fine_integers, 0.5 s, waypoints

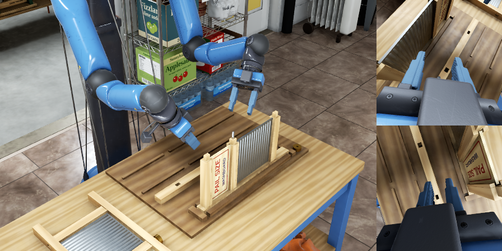R 603 -119 205, 3 54 -84, 100 -6 0, 24. L 582 99 220, 37 -65 -66, -87 -49 0, 50. Base. Camera 1513 -850 1055, -65 51 -56, 63 78 -1
60288,-11893,20529,-19624,-18467,-5668,2391,58198,9919,22024,21933,-12824,9848,5015,0,0,0

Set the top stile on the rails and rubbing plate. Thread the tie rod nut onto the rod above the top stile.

60220,-11782,16648,-19763,-18323,-5633,2391,58285,10374,17868,22014,-12706,9811,5015,-4,-1,-2
